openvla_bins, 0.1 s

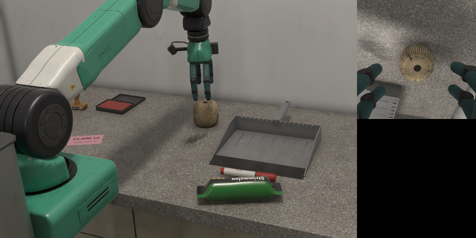R 73 -93 1485, 11 88 46, 12 -47 87, 94, tips 18 -55 147, 18 55 147, -18 55 147, -18 -55 147. Camera 637, -7 -91 -40

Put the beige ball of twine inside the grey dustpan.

130 136 132 128 128 128 191 128 128 128 128 128 128 128 128 128 128 128 128
